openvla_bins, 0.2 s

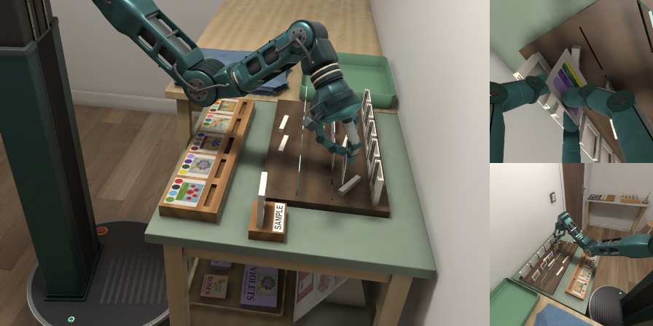R 204 -24 992, 25 81 53, -35 -43 83, 20, tips 0 -27 152, 0 0 145, -24 14 152. Base. Camera 649, 3 -83 -56

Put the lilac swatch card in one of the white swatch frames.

152 117 117 138 129 127 39 128 128 128 128 128 128 128 128 128 128 128 128
